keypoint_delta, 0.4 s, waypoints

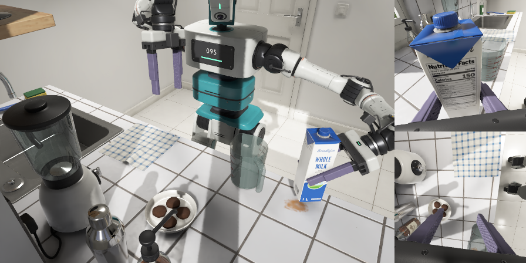R -100 379 784, 0 98 -21, 66 15 73, 80. L 305 563 597, -87 50 -2, -2 0 100, 67. Camera 693, -1 57 82, 100 2 0

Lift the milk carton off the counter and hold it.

R500499502 L479487479499500489502499501
